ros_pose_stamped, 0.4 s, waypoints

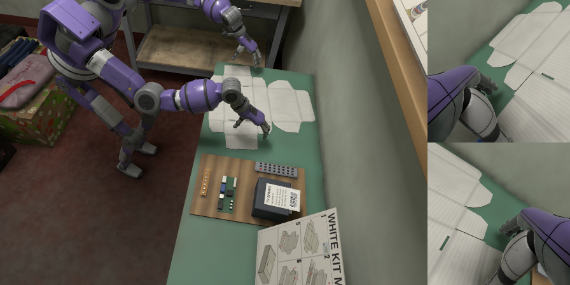R 711 -79 815, -5 -1 -100, 98 20 -5, 96, tips 15 -12 123, 21 106 124, 4 106 125, -13 107 122. L 562 307 815, -5 0 -100, -100 -6 5, 96, tips 15 12 123, 21 -106 124, 4 -106 125, -13 -107 122. Base. Camera 792 -788 1674, -18 56 -81, 93 37 5
right_pose: {position: {x: 0.7106, y: -0.0789, z: 0.8151}, orientation: {x: -0.631, y: -0.775, z: 0.019, w: 0.014}}
right_gripper: {position: 0.0960}
right_thumb: {thumb_x: 0.0150, thumb_y: -0.0121, thumb_z: 0.1230}
right_index: {index_x: 0.0211, index_y: 0.1057, index_z: 0.1242}
right_middle: {middle_x: 0.0040, middle_y: 0.1063, middle_z: 0.1253}
right_ring: {ring_x: -0.0125, ring_y: 0.1067, ring_z: 0.1216}
left_pose: {position: {x: 0.5619, y: 0.3075, z: 0.8152}, orientation: {x: 0.728, y: -0.685, z: -0.017, w: 0.015}}
left_gripper: {position: 0.0960}
left_thumb: {thumb_x: 0.0151, thumb_y: 0.0120, thumb_z: 0.1231}
left_index: {index_x: 0.0211, index_y: -0.1057, index_z: 0.1242}
left_middle: {middle_x: 0.0040, middle_y: -0.1063, middle_z: 0.1253}
left_ring: {ring_x: -0.0125, ring_y: -0.1068, ring_z: 0.1216}
base: {forward: 0.0000, left: 0.0000, turn_left: 0.000}

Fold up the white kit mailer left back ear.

right_pose: {position: {x: 0.7094, y: -0.0810, z: 0.7789}, orientation: {x: -0.631, y: -0.776, z: 0.015, w: 0.014}}
right_thumb: {thumb_x: 0.0149, thumb_y: -0.0120, thumb_z: 0.1231}
right_index: {index_x: 0.0211, index_y: 0.1056, index_z: 0.1243}
right_ring: {ring_x: -0.0126, ring_y: 0.1067, ring_z: 0.1216}
left_pose: {position: {x: 0.5615, y: 0.3056, z: 0.7783}, orientation: {x: 0.728, y: -0.685, z: -0.016, w: 0.014}}
base: {forward: 0.0003, left: -0.0003, turn_left: 0.000}
